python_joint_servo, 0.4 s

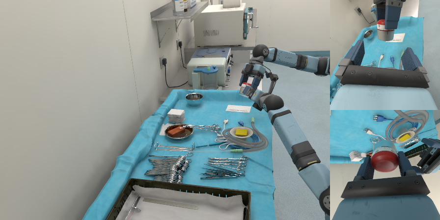R joints 52 54 -39 102 -93 78 167, 631 -334 185, 30 52 -80, -77 63 12, 61. L joints 42 -5 -48 91 -137 42 -46, 596 -218 185, 39 -90 -18, -78 -22 -59, 94. Torso joints 261. Camera 602 1042 742, 29 -85 -44, -96 -27 -10
right.servo_j([0.904, 0.949, -0.672, 1.781, -1.621, 1.363, 2.918])
right.gripper.move(0.061)
left.servo_j([0.733, -0.083, -0.835, 1.597, -2.388, 0.730, -0.811])
left.gripper.move(0.094)
torso.move(0.261)

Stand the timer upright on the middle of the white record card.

right.servo_j([1.020, 0.917, -0.799, 1.631, -1.722, 1.589, 2.857])
right.gripper.move(0.053)
left.servo_j([0.652, 0.006, -0.803, 1.846, -2.436, 0.851, -0.729])
